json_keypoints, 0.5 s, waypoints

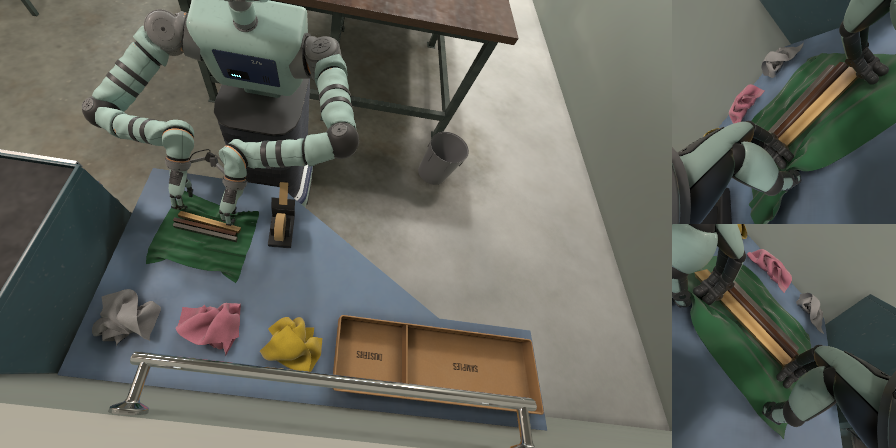R 534 -123 12, 1 0 -100, 99 -14 1, 30, tips 13 18 104, 17 61 105, 4 61 105. L 562 23 13, 0 0 -100, -100 8 0, 13, tips 13 -27 104, 18 -53 105, 3 -53 104. Base. Camera 961 297 875, -44 5 -90, -12 99 11
{"right": {"points": [533.0, -123.1, 132.4, 509.0, -119.6, 12.2, 558.6, -126.6, 12.5], "thumb": [12.8, 18.0, 104.2], "index": [17.4, 60.8, 105.2], "middle": [3.6, 60.6, 105.1]}, "left": {"points": [562.3, 23.9, 133.0, 545.4, 24.7, 13.0, 578.2, 21.9, 12.9], "thumb": [12.5, -27.4, 104.2], "index": [17.8, -52.9, 105.0], "middle": [3.4, -52.8, 104.4]}, "base": [0.0, 0.0, 0.000]}

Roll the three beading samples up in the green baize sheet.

{"right": {"points": [536.4, -123.3, 130.3, 522.8, -121.5, 10.3, 550.2, -125.3, 10.4], "thumb": [13.7, 32.4, 101.1], "index": [17.6, 50.4, 103.3], "middle": [3.7, 54.0, 104.4]}, "left": {"points": [559.3, 23.5, 130.7, 543.3, 24.6, 10.7, 574.7, 22.0, 10.6], "thumb": [13.4, -29.4, 104.2], "index": [17.8, -52.3, 105.3], "middle": [3.5, -52.9, 105.4]}}
